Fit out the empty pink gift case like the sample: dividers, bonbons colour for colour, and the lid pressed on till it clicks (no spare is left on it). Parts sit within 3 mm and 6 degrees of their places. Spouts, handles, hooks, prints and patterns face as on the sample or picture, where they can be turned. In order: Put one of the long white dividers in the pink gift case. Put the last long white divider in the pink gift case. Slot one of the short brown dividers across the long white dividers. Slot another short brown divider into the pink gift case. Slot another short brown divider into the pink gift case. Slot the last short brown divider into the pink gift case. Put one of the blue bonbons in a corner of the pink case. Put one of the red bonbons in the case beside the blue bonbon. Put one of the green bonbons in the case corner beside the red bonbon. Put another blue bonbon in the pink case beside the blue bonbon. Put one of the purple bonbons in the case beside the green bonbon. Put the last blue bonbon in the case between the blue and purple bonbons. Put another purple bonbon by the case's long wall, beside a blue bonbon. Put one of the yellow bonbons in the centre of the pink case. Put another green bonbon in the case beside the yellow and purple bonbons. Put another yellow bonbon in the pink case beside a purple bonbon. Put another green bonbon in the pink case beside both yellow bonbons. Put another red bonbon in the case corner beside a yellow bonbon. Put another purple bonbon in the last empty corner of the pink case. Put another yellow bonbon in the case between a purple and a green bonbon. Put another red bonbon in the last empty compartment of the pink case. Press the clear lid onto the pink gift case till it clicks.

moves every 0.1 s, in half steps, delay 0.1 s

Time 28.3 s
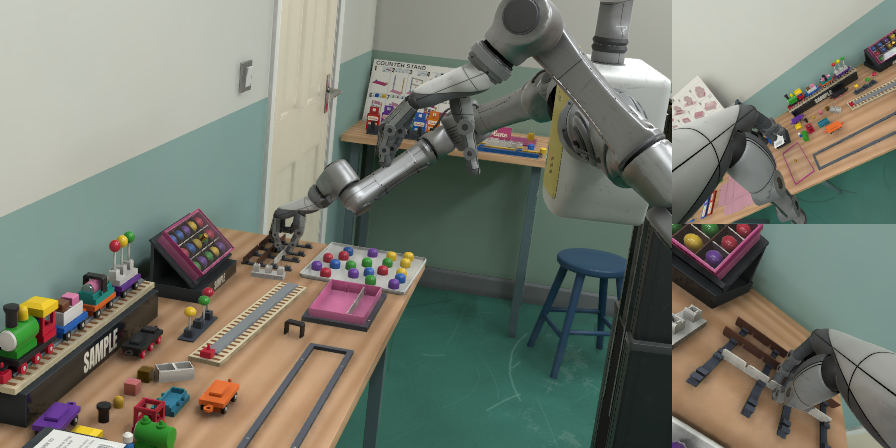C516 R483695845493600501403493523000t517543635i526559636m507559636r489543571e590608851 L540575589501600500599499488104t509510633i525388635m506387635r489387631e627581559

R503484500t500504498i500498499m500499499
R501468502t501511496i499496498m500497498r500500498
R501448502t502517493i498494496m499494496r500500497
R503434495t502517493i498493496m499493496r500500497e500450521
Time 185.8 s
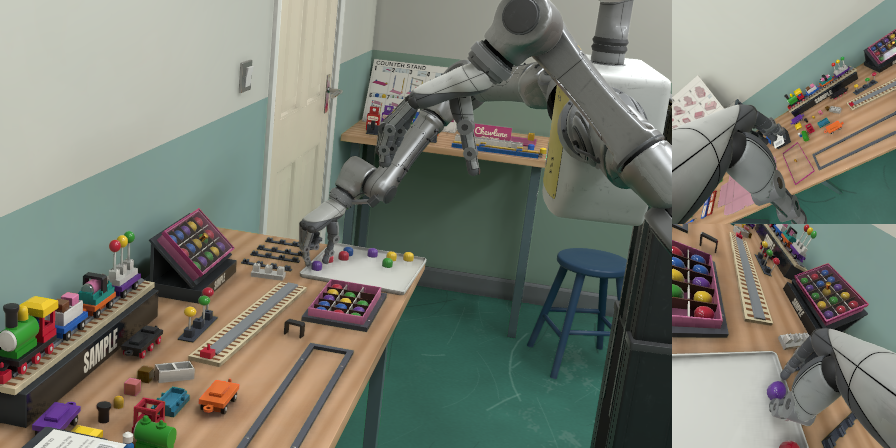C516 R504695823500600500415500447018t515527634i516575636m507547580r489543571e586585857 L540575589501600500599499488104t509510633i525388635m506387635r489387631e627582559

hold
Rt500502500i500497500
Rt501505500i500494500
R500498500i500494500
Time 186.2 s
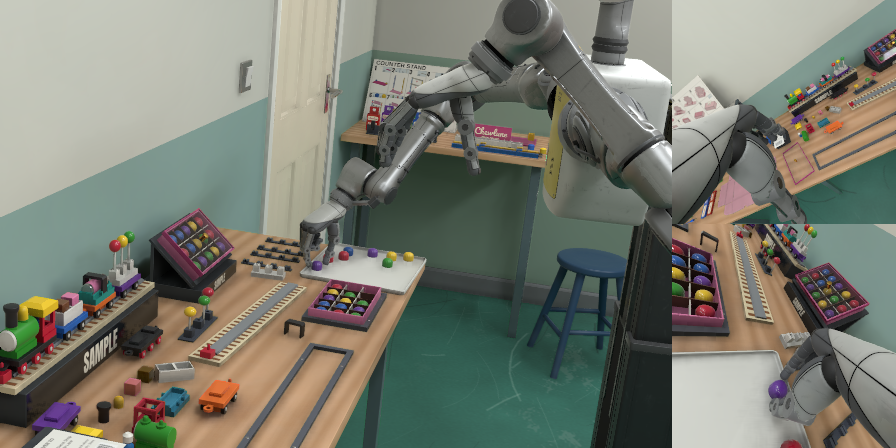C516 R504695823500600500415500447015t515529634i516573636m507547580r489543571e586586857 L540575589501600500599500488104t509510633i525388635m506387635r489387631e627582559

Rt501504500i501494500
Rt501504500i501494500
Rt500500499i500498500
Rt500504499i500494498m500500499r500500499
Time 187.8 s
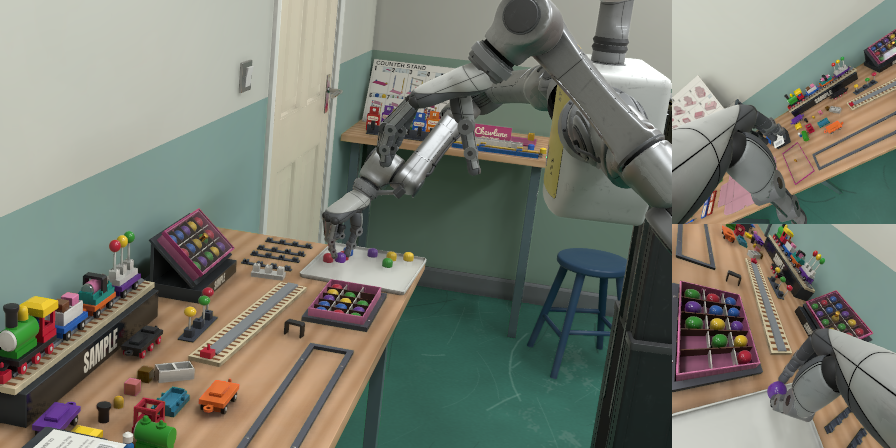C516 R520682800500600501415500448009t516532634i517567635m507548570r489545562e600589862 L541575589501600500599499488104t509510633i525388635m506387635r489387631e627582559

R559500415
R558502420
R551514430
R540526448
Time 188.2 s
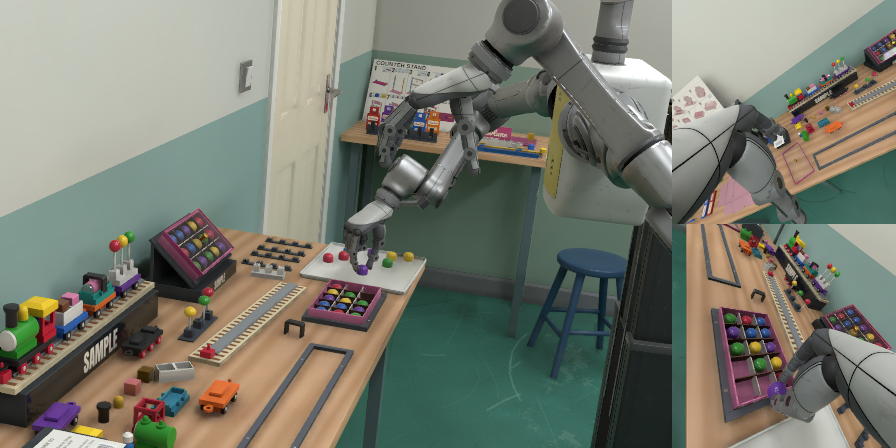C516 R532684783500600501415500448009t516532634i517567635m507548570r489545562e604600861 L541575589501600500599499488104t509510633i525388635m506387635r489387631e627582559

R522532471
R509532489
R503522500
hold
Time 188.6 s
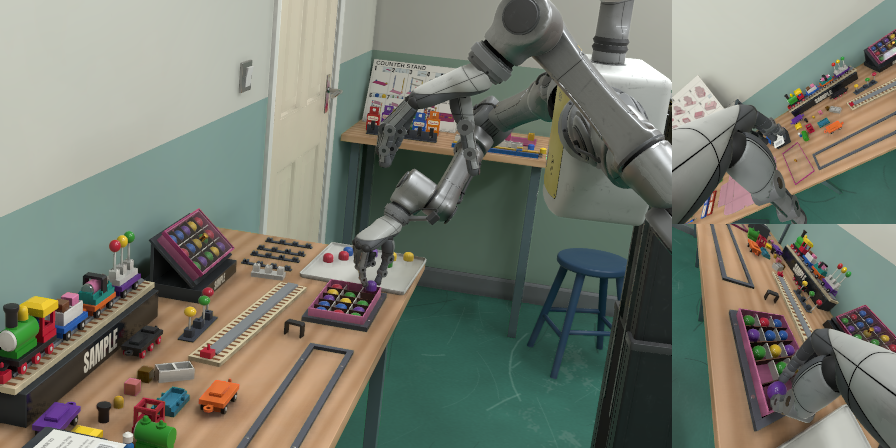C516 R535690779500600500415500447009t516532634i517567635m507548570r489545562e605607858 L540575589501600500599499488104t509510633i525388635m506387635r489387631e627582559

hold
hold
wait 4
R503502503
R501504504t501505499i501495499
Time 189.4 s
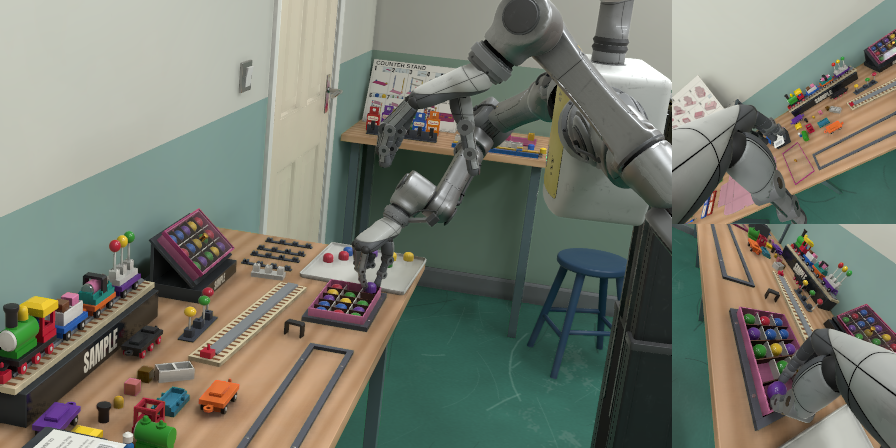C516 R535690779500600500415500447009t516532634i517567635m507548570r489545562e605607858 L540575589501600500599499488104t509510633i525388635m506387635r489387631e627582559

Rt500502500i500498500
Rt500499500i500501500
hold
Rt500499500
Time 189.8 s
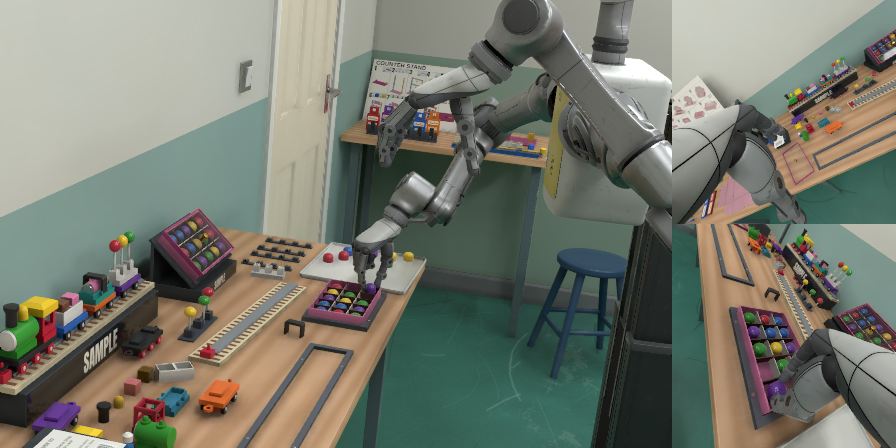C516 R535691780500600500415500447011t515531634i517569636m507548570r489545562e605607858 L540575589501600500599499488104t509510633i525388635m506387635r489387631e627582559

Rt500499500i500501500
Rt500497500i500502500
hold
Rt500497500
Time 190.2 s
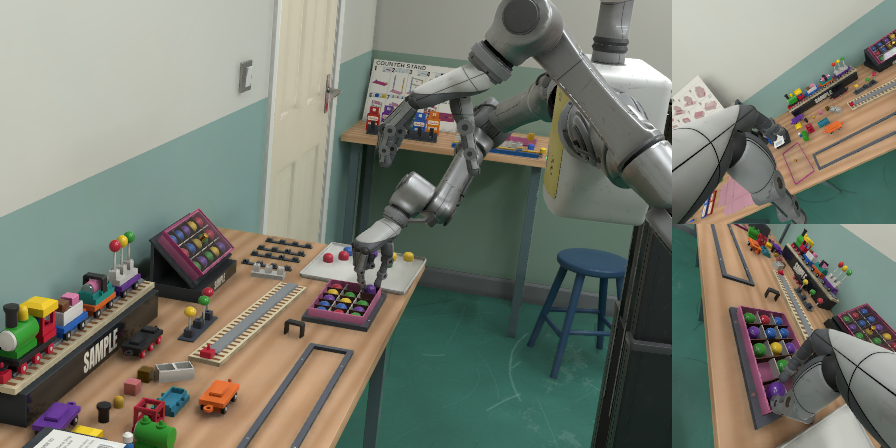C516 R535691780500600500415500447013t515530634i517570636m507548570r489545562e605607858 L540575589501600500599500488104t509510633i525388635m506387635r489387631e627582559

Rt500497500
R503496500t500497500
R503484503t499494500i500504500m500500502r500499503
R504470507t499496500m500499506r500499505
R509470529500498500500t500499500m500499504r500499506e508456519
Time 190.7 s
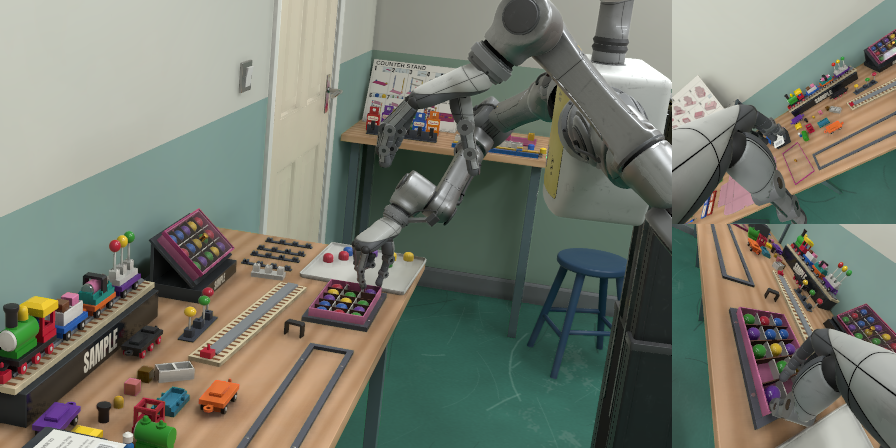C516 R535688780500600500415500447019t514525634i517573636m507548571r489545564e606604859 L540575589501600500599499488104t509510633i525388635m506387635r489387631e627582559

R514478556500496500500t500502500m499500506r500499505e522442526
R520490580498494501500m499500505r500499504e537438529
R525500591498494501500m499500505
R526504599500494500500
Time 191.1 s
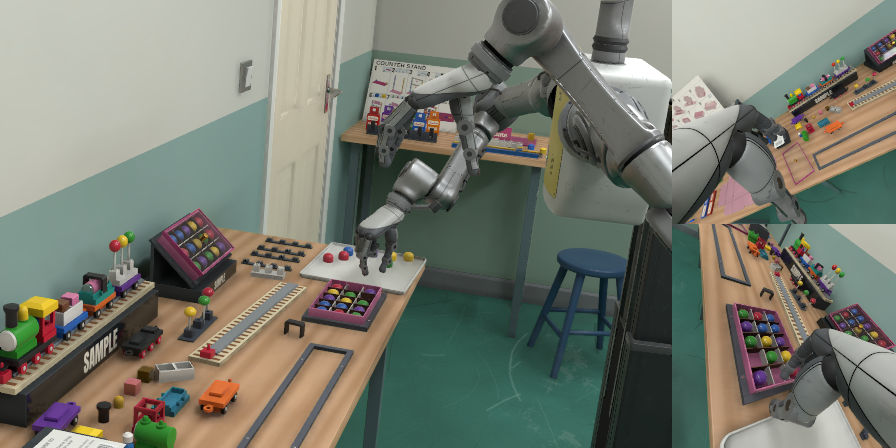C516 R538685793499600500417500445018t515526634i517575636m507547578r490543570e613592865 L540575589501600500599499488104t509510633i525388635m506387635r489387631e627582559

R525504600500494500500
R525506600500494500500m500500501
R525506597500494500500
R523504596500494500500
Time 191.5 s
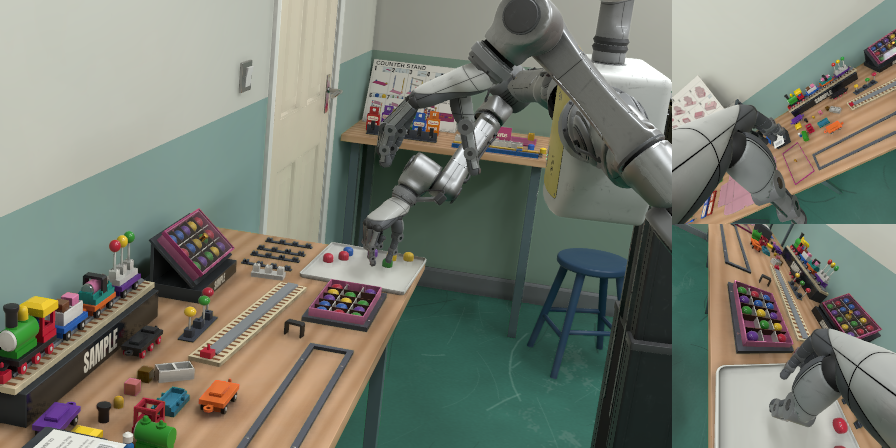C516 R543686815499600500419499441018t515526634i517575636m506547580r490543571e620580868 L540575589500600500599500488104t509510633i525388635m506387635r489387631e627582559

R523504596502494499500
R525504597502494499500
R525504597500494500500
R524504593500494500500
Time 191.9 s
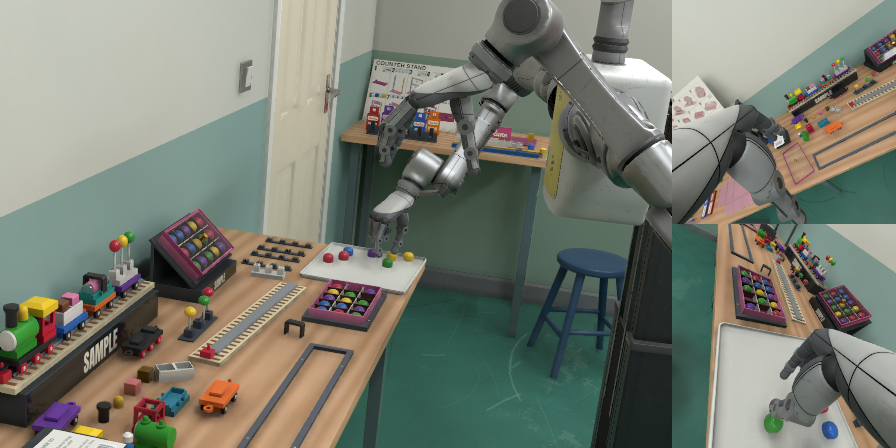C516 R547687836499600500422500437018t515526634i517575636m506547580r490543571e621571869 L540575589500600500599500488104t509510633i525388635m506387635r489387631e627582559

R522504584500494500500
R516504562
R512502539502498499500
R506500519502498499500
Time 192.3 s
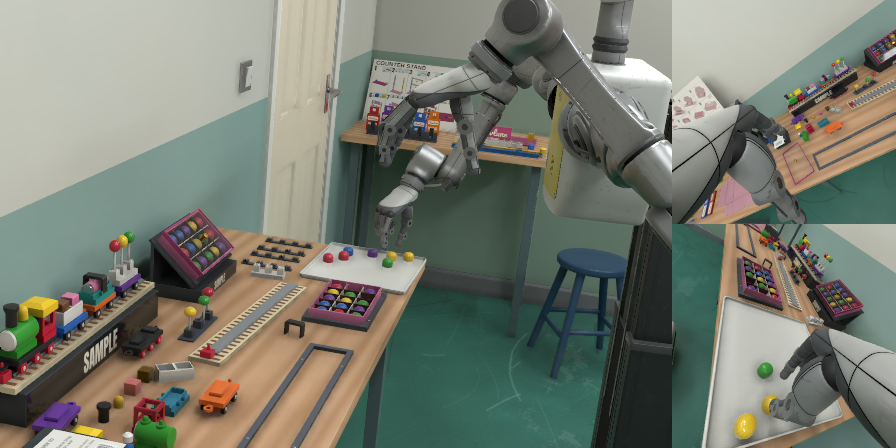C516 R551688853499600500425499434018t515526634i517575636m506547580r490543571e620569869 L540575589500600500599500488104t509510633i525388635m506387635r489387631e627582559

hold
hold
hold
hold
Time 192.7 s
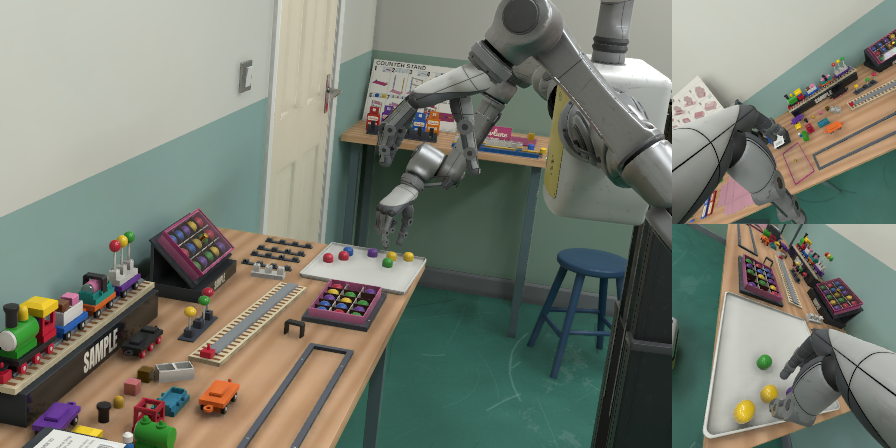C516 R551688854500600500425500434018t515526634i517575636m506547580r490543571e620569869 L540575589501600500599499488104t509510633i525388635m506387635r489387631e627581559

hold
hold
R503498497
hold
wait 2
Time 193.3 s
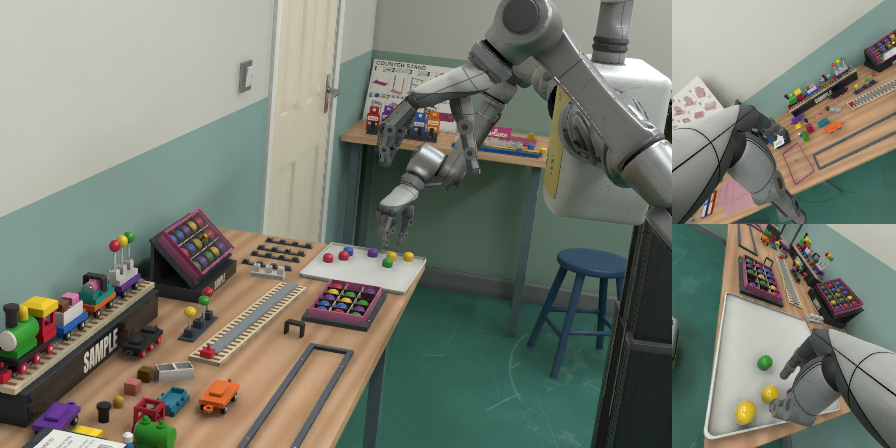C516 R551688854500600500425500434018t515526634i517575636m506547580r490543571e620569869 L540575589501600500599499488104t509510633i525388635m506387635r489387631e627581559

R500512500
R499526498
R499528498
R500524500500500500500
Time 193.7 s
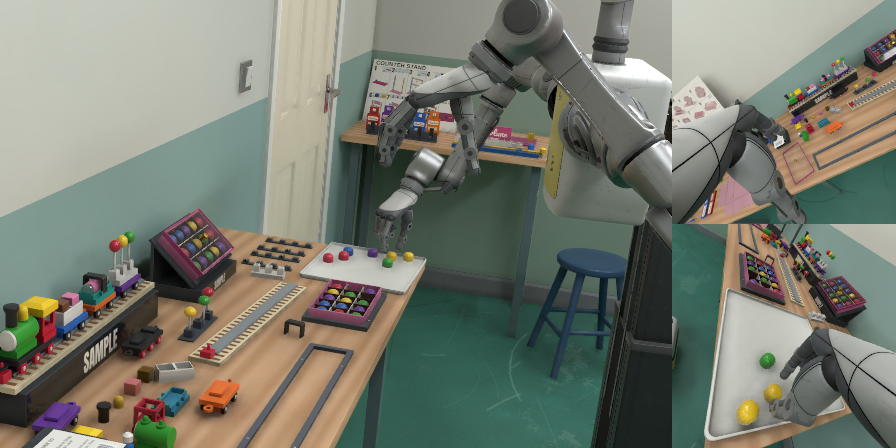C516 R551693854500600500425500434018t515526634i517575636m506547580r490543571e619573869 L540575589501600500599499488104t509510633i525388635m506387635r489387631e627581559

R502514499
R503502500
R503498500
Rt500501500i499497499
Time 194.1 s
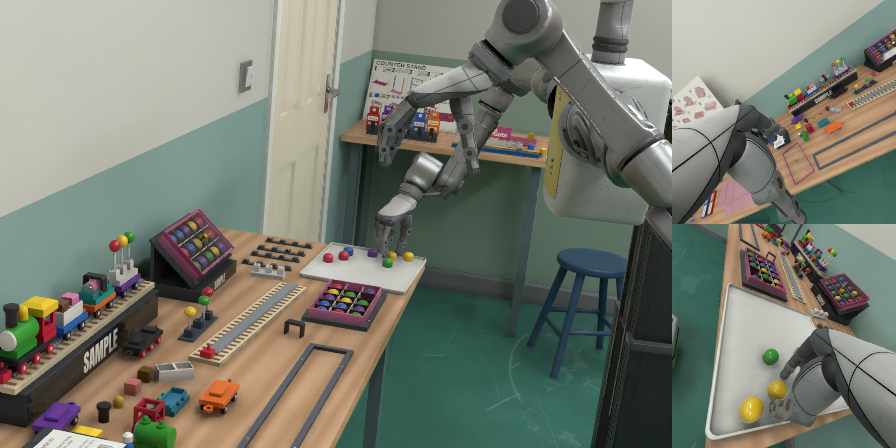C516 R551695854500600500425500434018t515526634i517575636m506547580r490543571e618574869 L540575589500600500599500488104t509510633i525388635m506387635r489387631e627582559

Rt501504500i500494499
hold
Rt501503500i500496500
Rt501503500i500497500
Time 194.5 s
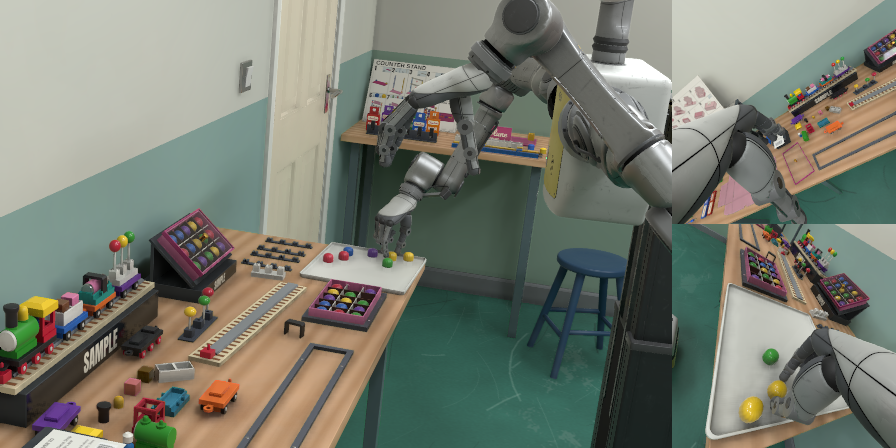C516 R551695854500600500425500434011t515530634i517569635m506547580r490543571e618574869 L540575589501600500599499488104t509510633i525388635m506387635r489387631e627581559

Ri500497500
Rt500499500i499500500
Rt500503499i500496499m500500499r500500499
R502496499t500506498i500494498m500500496r500500497
R502480499t500506499
R500462497t500506499i501494499m500500496r500500497
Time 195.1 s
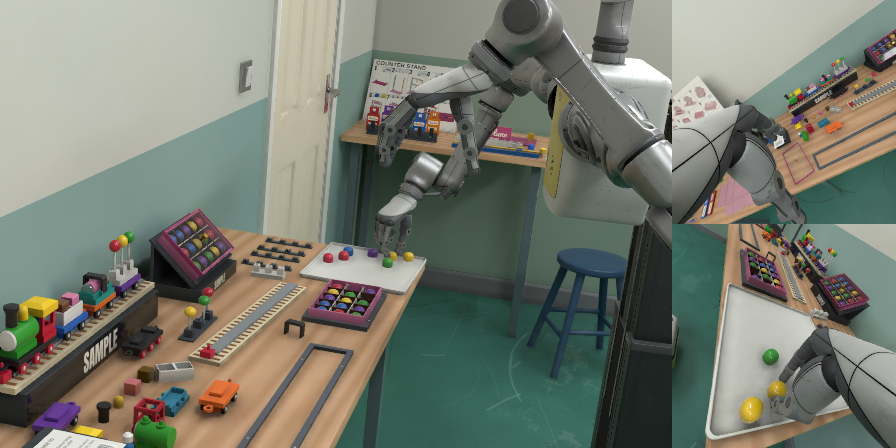C516 R551694854500600500425500434010t515531633i517568635m507547578r490543569e619573869 L540575589501600500599499488104t509510633i525388635m506387635r489387631e627581559

R497446484t500506499i501495499m500500497r500500497
R496442464500502500500t500506499m500500497r500500497
R487460432500504500500t500507499i500494499m500500497r500500497
R481484406500506500500
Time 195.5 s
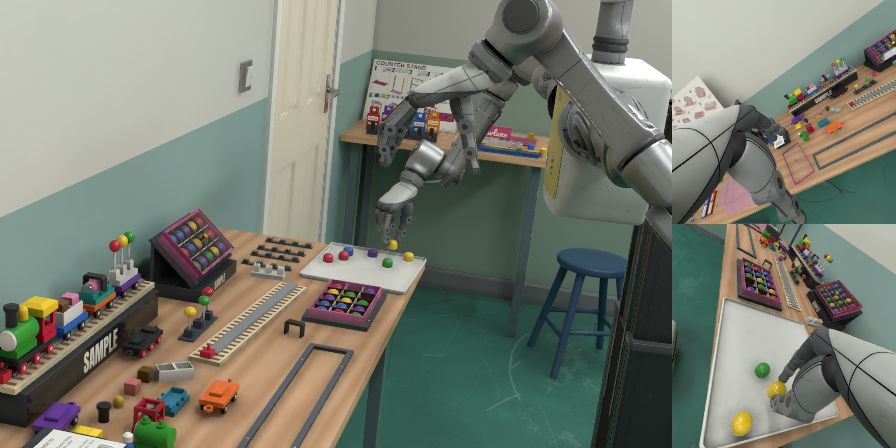C516 R550683848500600501424500435009t515532634i517567635m507547574r490543565e621565869 L541575589501600500599500488104t509510633i525388635m506387635r489387631e627581559

R476496394497506500500m500500497r500501498
R476500392497506500500t500508498i501492498m500501497
R476500394500506500500
R477498393501506502500t500508498r500502499
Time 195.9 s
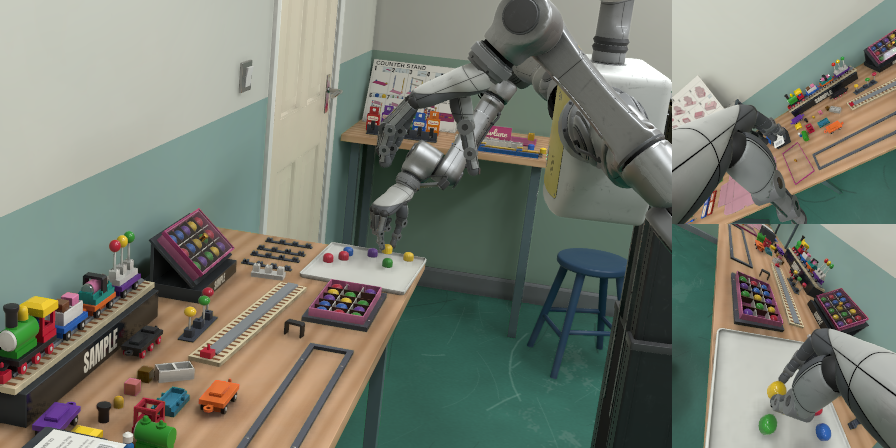C516 R545683825501600500421500438009t516532634i517567636m507548570r490544563e619573869 L540575589501600500599499488104t509510633i525388635m506387635r489387631e627581559

R477496393498506501500
R476498392498506501500
R476498392500506500500
R476498392500506500500
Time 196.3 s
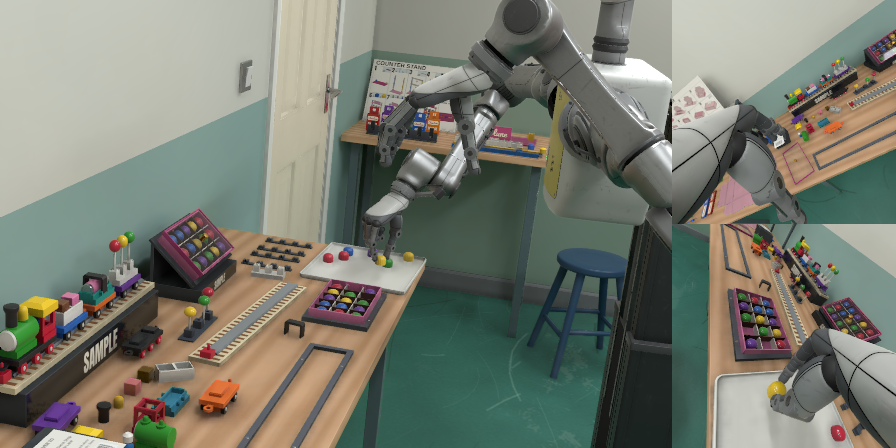C516 R540683801500600500419500442009t516532634i517567636m507548570r490546562e612586866 L541575589501600500599500488104t509510633i525388635m506387635r489387631e627581559

R476498394500506503500e444566471
R477500396500506503500
R481510406500506500500
R483522425500504500500
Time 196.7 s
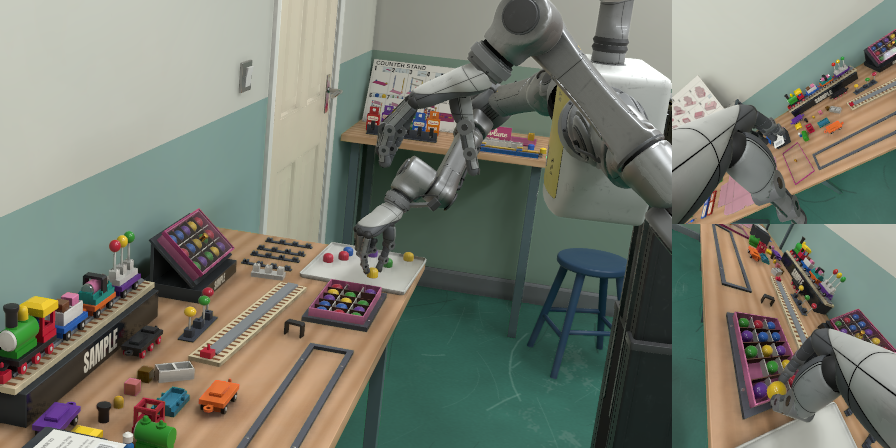C516 R534683778500600500416500446009t516532634i517567636m507548570r490546562e600601859 L540575589501600500599499488104t509510633i525388635m506387635r489387631e627582559

R491530455
R500534484
R503522500
hold
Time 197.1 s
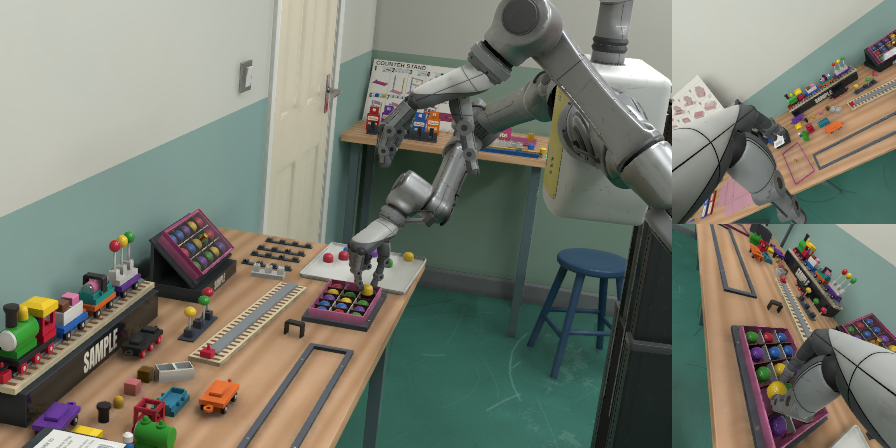C516 R533690770500600500415500447009t516532634i517567636m507548570r490546562e597609854 L540575589501600500599499488104t509510633i525388635m506387635r489387631e627582559

hold
hold
hold
hold
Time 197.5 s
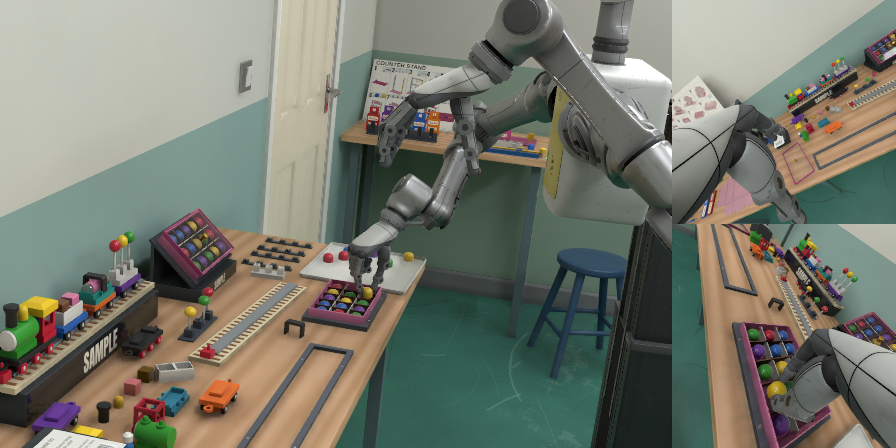C516 R533690770500600500415500447009t516532634i517567636m507548570r490546562e597609854 L540575589501600500599500488104t509510633i525388635m506387635r489387631e627582559

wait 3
R503502503
R504506505t500506499i501494499
R504504505t500502500i500498500
Rt500499500i500501500
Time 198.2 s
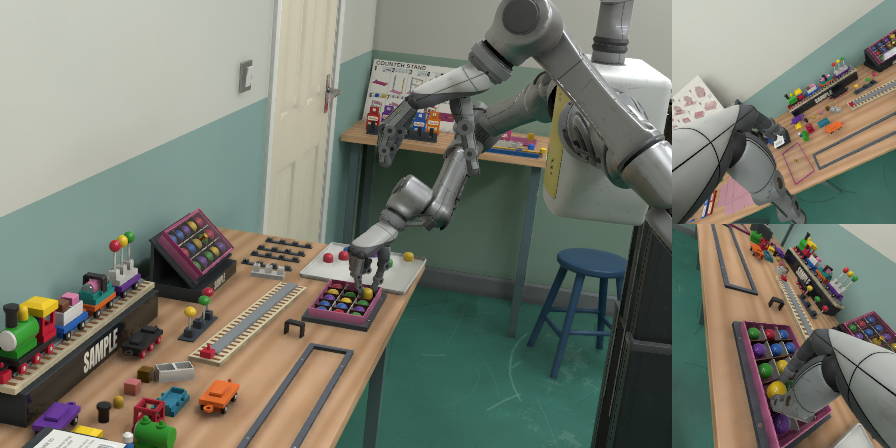C516 R533691770500600500415500447009t515532634i517567636m507548570r490546562e598609854 L540575589501600500599499488104t509510633i525388635m506387635r489387631e627582559

hold
Ri500501499
Rt500499500
Rt500498500i500502500
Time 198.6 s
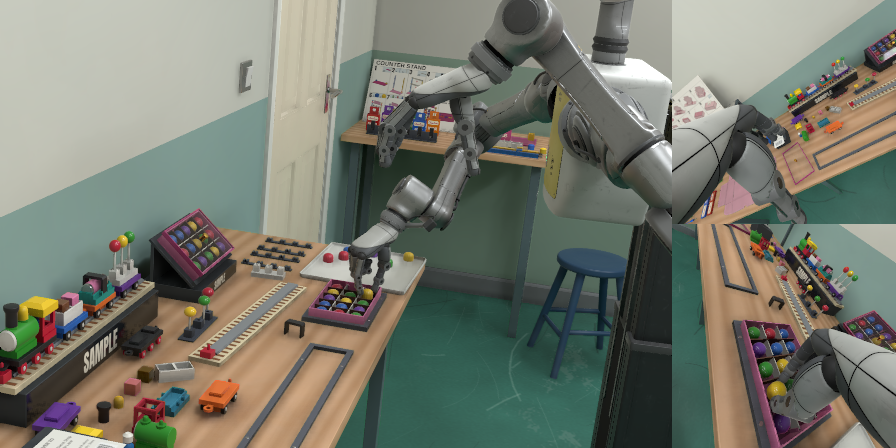C516 R533691770500600500415500447011t515530634i517569635m507548570r490546562e598609854 L540575589501600500599499488104t509510633i525388635m506387635r489387631e627582559

hold
R501496502i500503500m500500502r500499503
R501482504t499496500i499505500m500499506r500498505
R499468511500502500500t500497500m500500505r500499506
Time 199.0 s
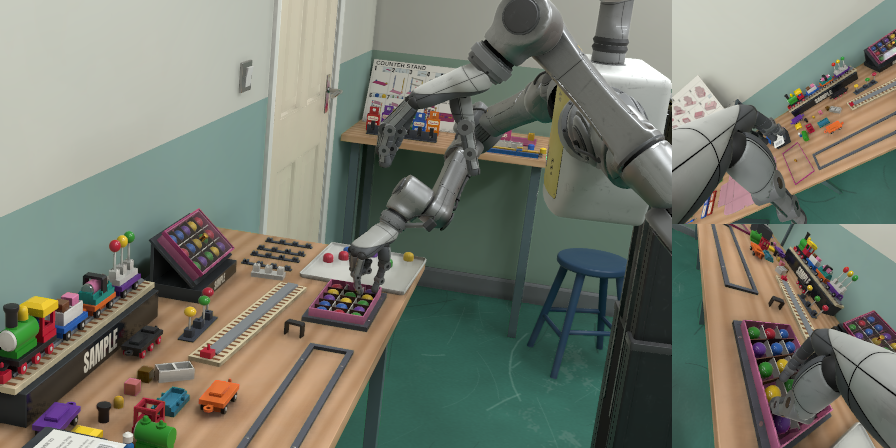C516 R533690771500600500415500447014t515529634i517571635m507548571r490545564e598608855 L540575589501600500599499488104t509510633i525388635m506387635r489387631e627582559

R491470539500508500500t500499500m500500502r500499505e506462519
R482480568500512500500m500500502r500499504e518458524
R476494592500516500500m500500502e526460525
R473502601498518501500m500501504e528466521
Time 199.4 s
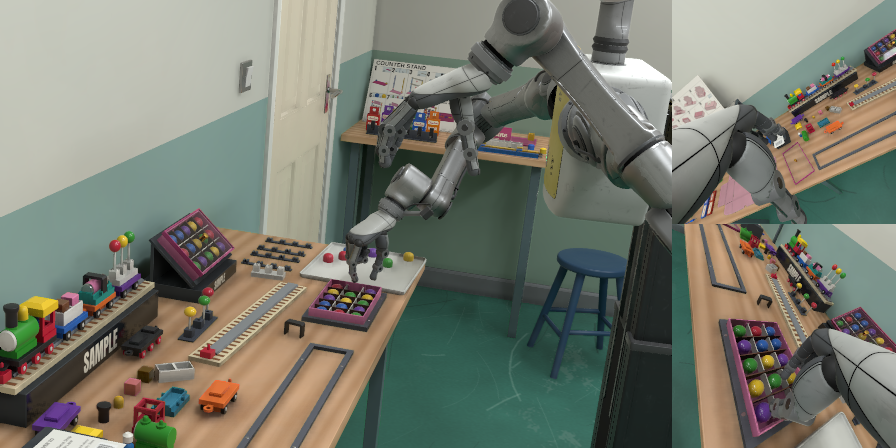C516 R529685781500600500412500453018t515527634i516575636m507547575r490543570e601600859 L540575589501600500599500488104t509510633i525388635m506387635r489387631e627582559

R472504606498520501500m500500502
R472506606500520500500m500500502
R472506606501518502500m500500502
R472504606501518502500
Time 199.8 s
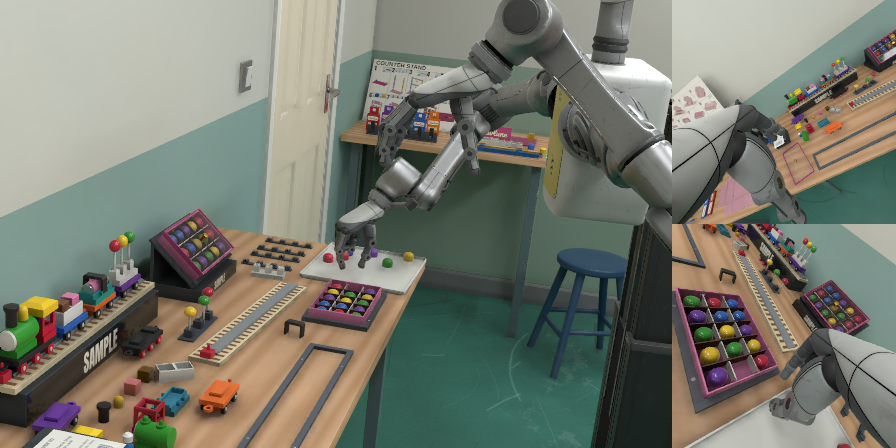C516 R522686804500600499406500466018t515527634i516575636m507547578r490543571e607594863 L540575589500600500599500488104t509510633i525388635m506387635r489387631e627582559

R472504606500520500500m500500502
R470504604500520500500
R472506600501518502500
R474504593501516502500
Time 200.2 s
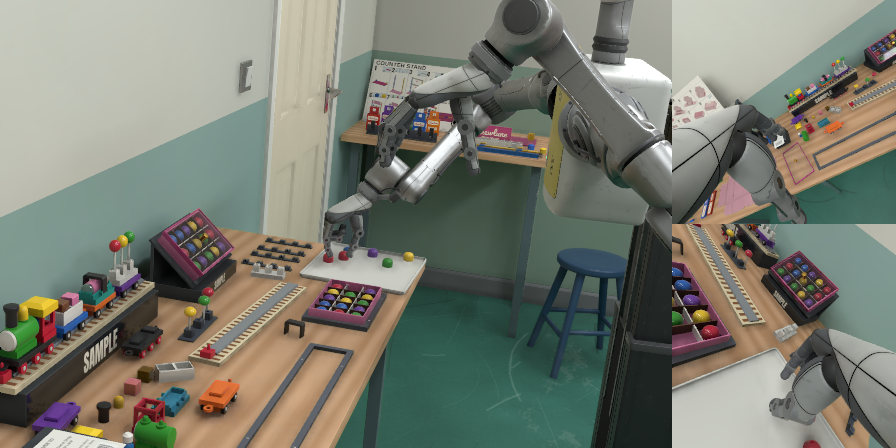C516 R515688827500600499402500480018t515527634i516575636m507547580r490543571e608591864 L540575589500600500599500488104t509510633i525388635m506387635r489387631e627582559

R480502572503514500500
R488500547503510500500
R495500522e492494499
hold
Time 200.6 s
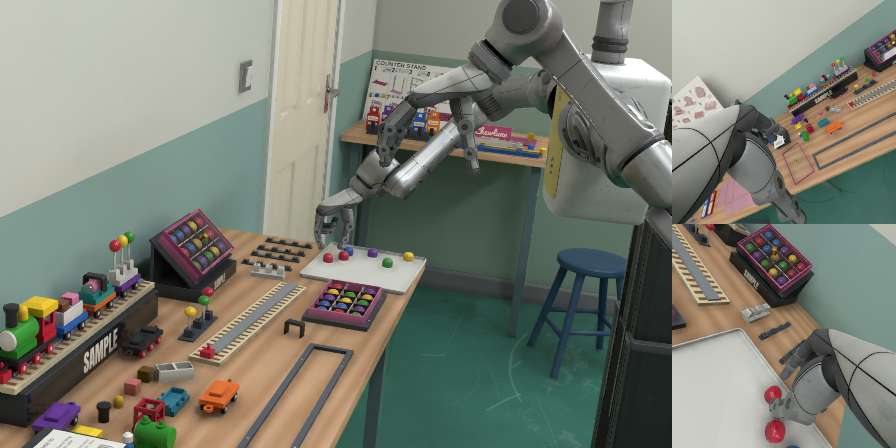C516 R511688840500600500401500489018t515527634i516575636m507547580r490543571e606589864 L540575589500600500599500488104t509510633i525388635m506387635r489387631e627582559

hold
hold
hold
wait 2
R502498499
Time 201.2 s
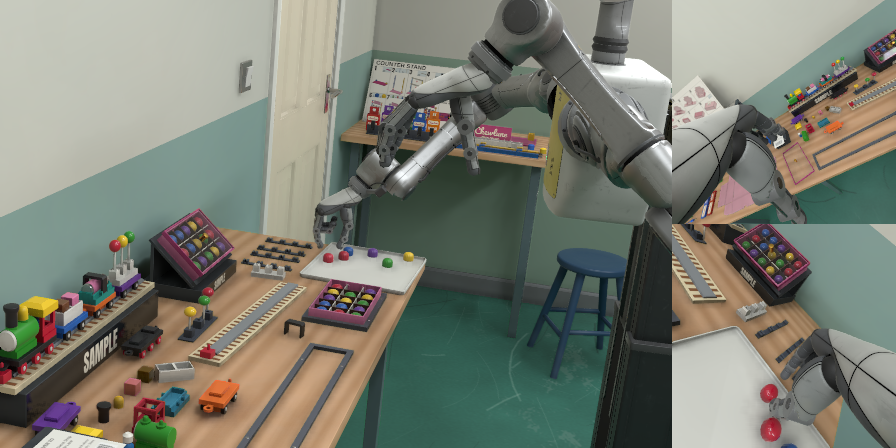C516 R511688840500600500401500489018t515527634i516575636m507547580r490543571e606589864 L540575589501600500599499488104t509510633i525388635m506387635r489387631e627582559

hold
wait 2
R502512499
R499524498
R499528498
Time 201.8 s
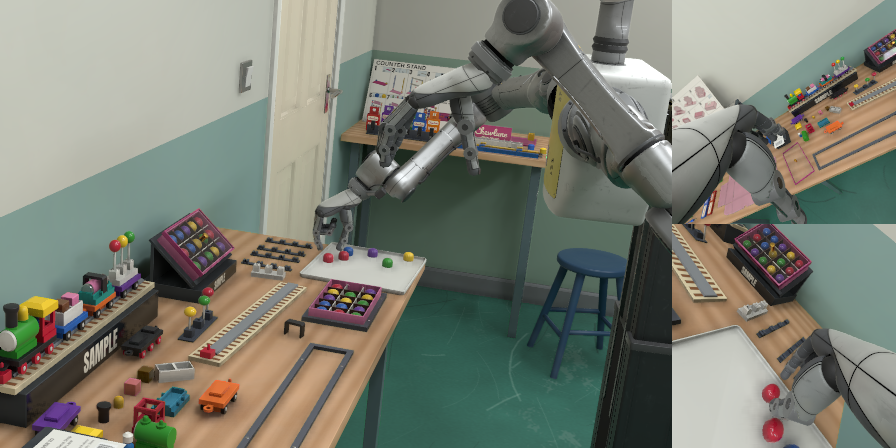C516 R511691840500600500401500489018t515527634i516575636m507547580r490543571e606592863 L541575589500600500599500488104t509510633i525388635m506387635r489387631e627582559

R502524499
R503514500
hold
hold
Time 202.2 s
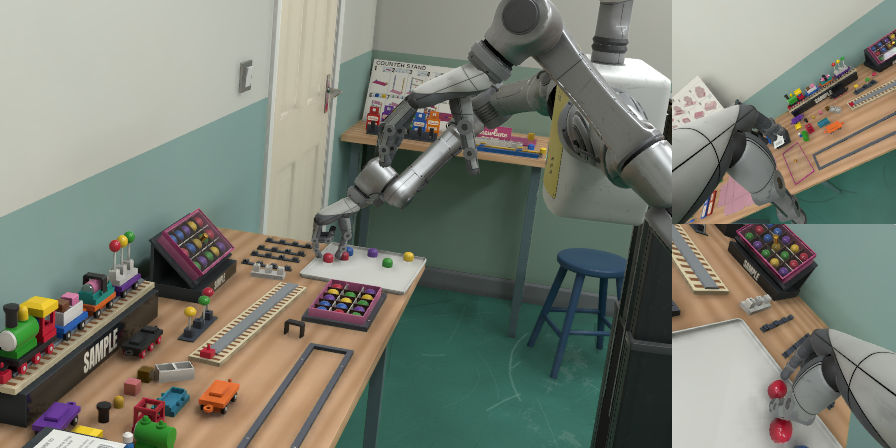C516 R510695840500600500401500489018t515527634i516575636m507547580r490543571e606595863 L540575589501600500599500488104t509510633i525388635m506387635r489387631e627582559

Rt500502500i500497500
Rt501505500i501494500
Rt501505500i501494500
Rt501505500i501494500
Rt501504500i500494500
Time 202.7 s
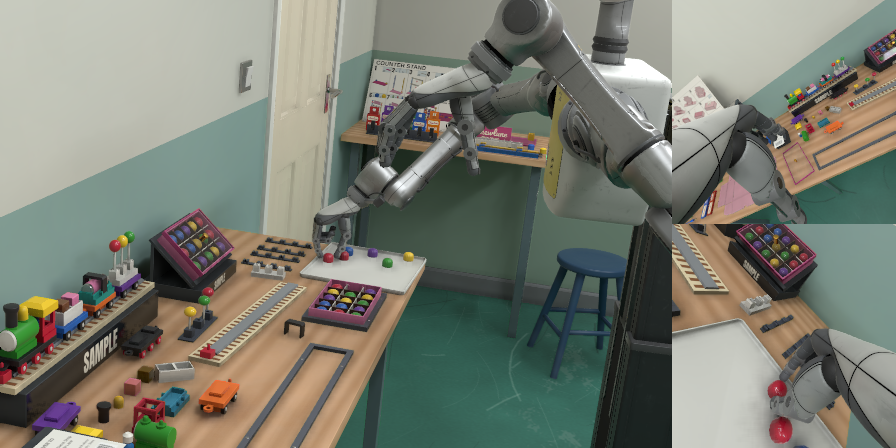C516 R510695840500600500401500489011t515531634i517570636m507547580r490543571e606595863 L540575589501600500599499488104t509510633i525388635m506387635r489387631e627582559

Rt500503499i500495499m500500499
Rt501507498i501493497m500500496r500500497
Rt500507498
R503496500t501510498i501492498m500500496r500500497
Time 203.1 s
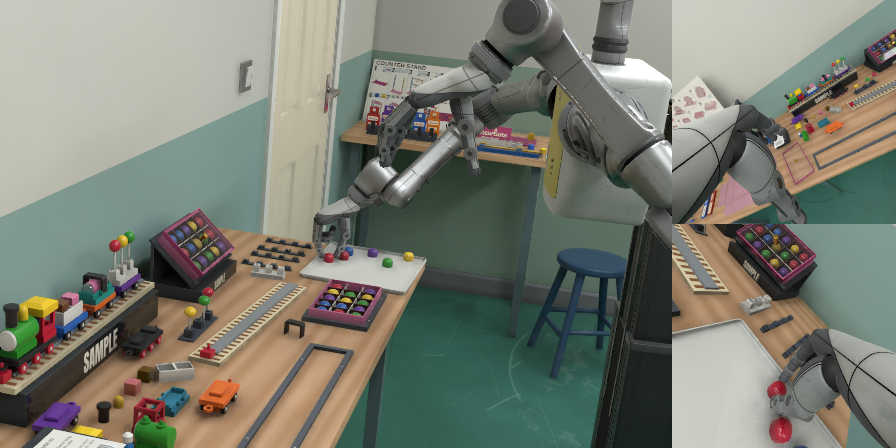C516 R510695840500600500401500489009t515532634i517568635m507547578r490543569e606595863 L540575589501600500599500488104t509510633i525388635m506387635r489387631e627582559

R503480500t501509498m500500497r500500497
R502462499500498500500t501509498m500500497r500500497
R505446485499496498500t500508498i501491498m500500497r500500497
R510442465499494498500
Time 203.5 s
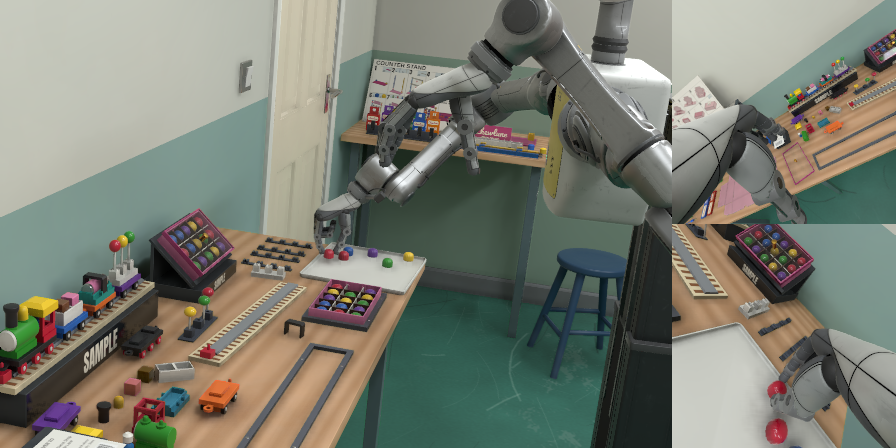C516 R511689840500600500401500488008t516533634i517568636m507547574r490543565e606589864 L540575589501600500599499488104t509510633i525388635m506387635r489387631e627582559

R518460438500486500500t500508498m500500497r500501498
R524484411500480500500
R527496396500478500500
R527498393498476501500t500508498m500501499r499501499
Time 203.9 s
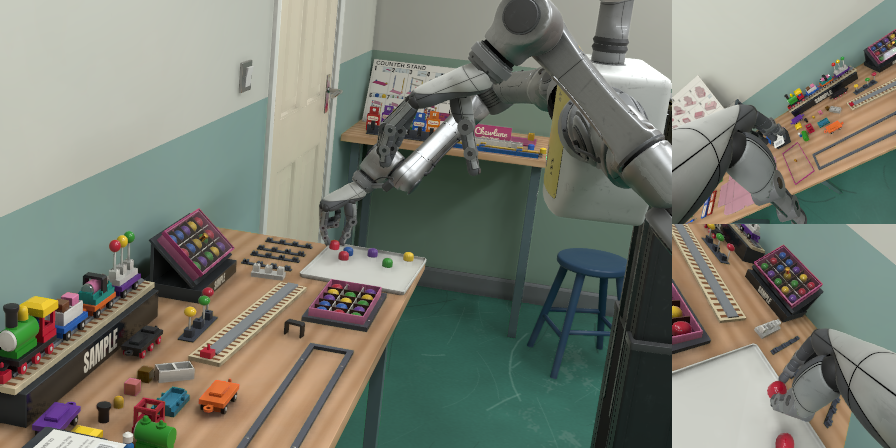C516 R515682824500600500403500477008t516533634i516568636m507548571r490544563e606587865 L541575589501600500599499488104t509510633i525388635m506387635r489387631e627582559

R528498394497476500500e479514491
R527500396499478498500t500508498r500501499e472516489
R527498396500478500500t500508498e470520486
R527500399500478500500t500508498
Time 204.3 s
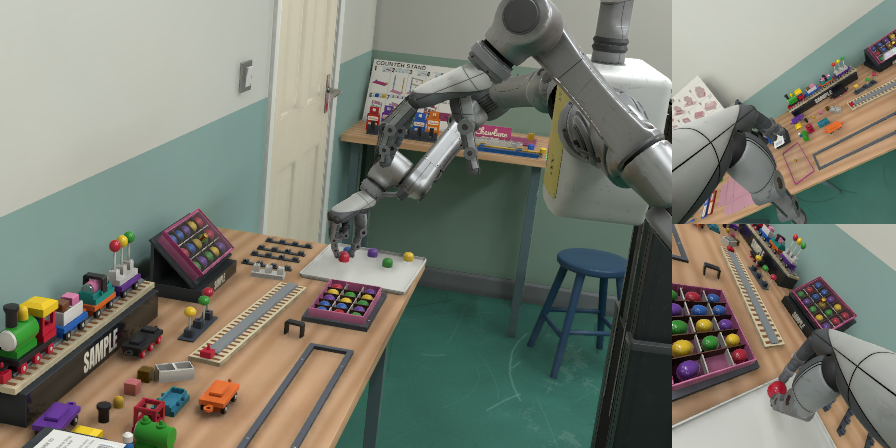C516 R521682801500600500408500460009t516533634i516568636m507548570r489545562e602592862 L540575589501600500599499488104t509510633i525388635m506387635r489387631e627582559

R524512411499480498500t500508498
R520524428499484498500t500508498
R513532457498490501500t500508498
R505534485498496501500t500508498
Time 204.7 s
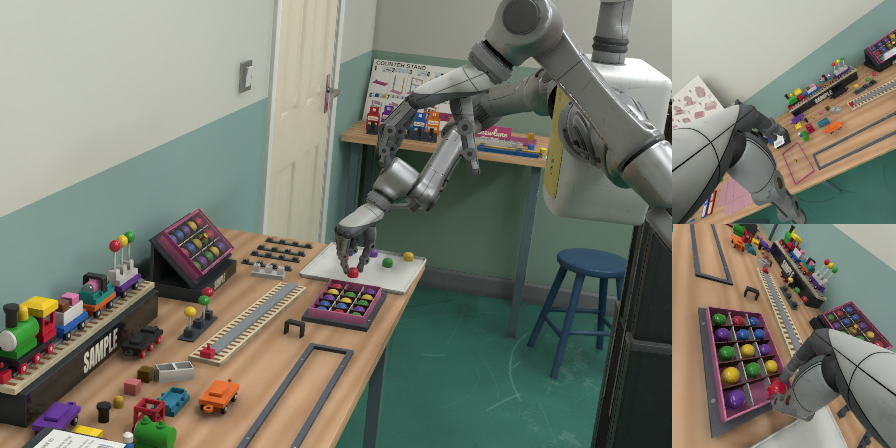C516 R525686783500600500415500448009t516533634i516568636m507549570r489545562e597600858 L540575589501600500599499488104t509510633i525388635m506387635r489387631e627582559

R503522497t500508498
Rt500508498
Rt500508498
Rt500508498
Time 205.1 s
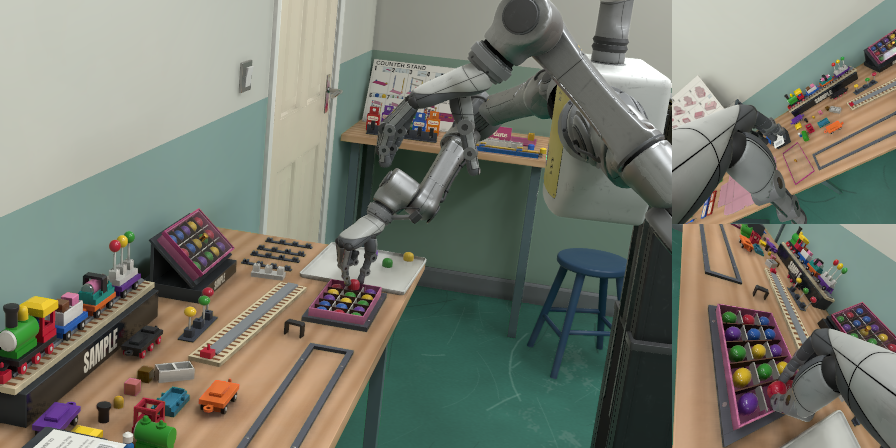C516 R526690782500600500415500447009t516533634i516568636m507549570r489545562e597602857 L540575589501600500599500488104t509510633i525388635m506387635r489387631e627582559

Rt500508498
Rt500508498
R503500503t499508498
Rt499508498
R503498503t499508498
Rt499508498
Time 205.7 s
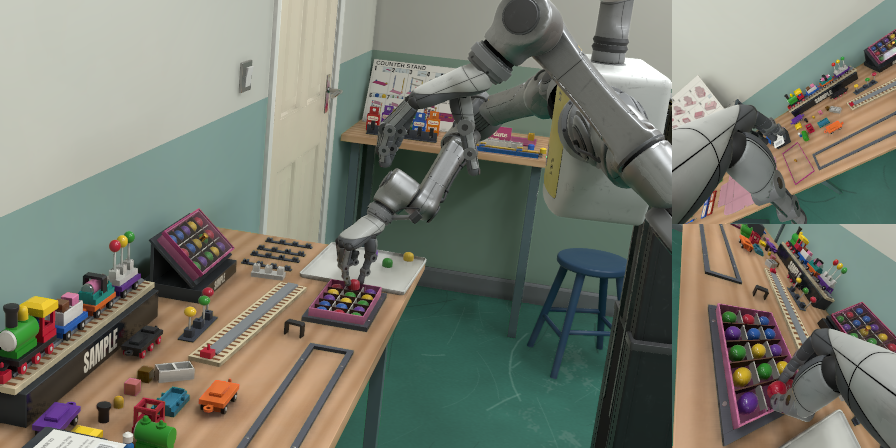C516 R526690782500600500415500447009t516533634i516568636m507549570r489545562e598602857 L540575589501600500599499488104t509510633i525388635m506387635r489387631e627582559

R501498502t499508498
Rt499508498
R501500502t499508498
R503504500t499508498
R503504500t500504499i501496499
Rt500501500i500499500
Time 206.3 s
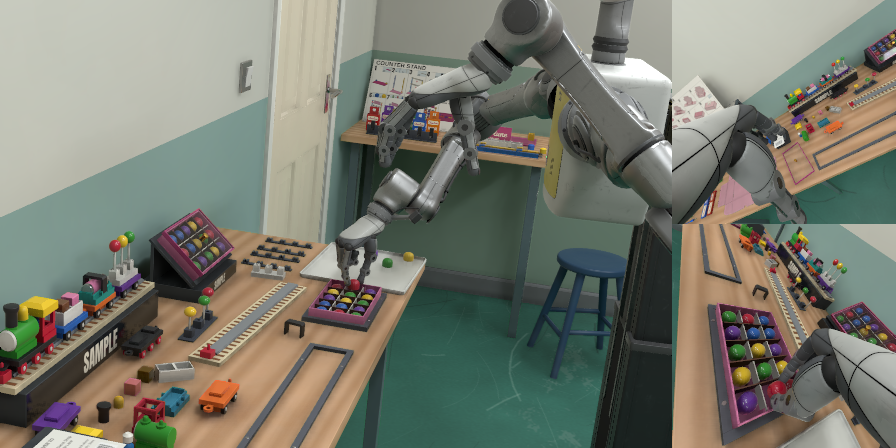C516 R526691782500600500415500447009t516533634i516568636m507549570r489545562e598602857 L540575589501600500599499488104t509510633i525388635m506387635r489387631e627582559

Rt500499500i500501500
hold
Rt500499500i500501500
Rt500499500i500501500
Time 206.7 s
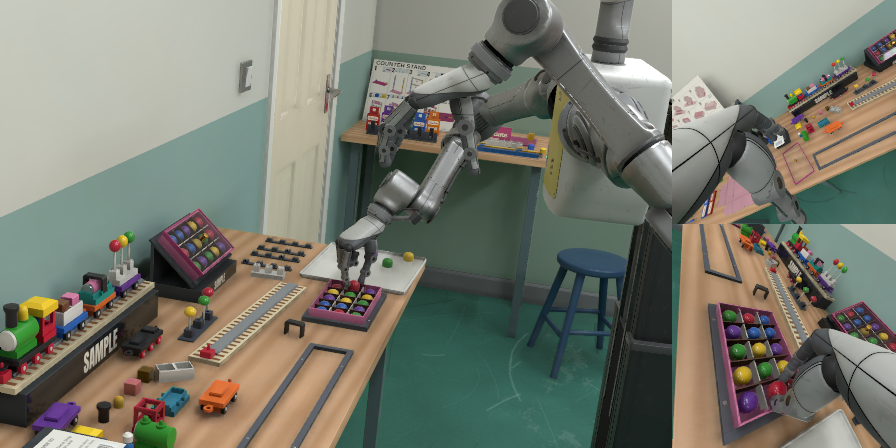C516 R526691782500600500415500447011t515531634i516569636m507549570r489545562e598602857 L540575589501600500599499488104t509510633i525388635m506387635r489387631e627582559

Rt499497500i499503500
Rt499496500
hold
Rt499496500
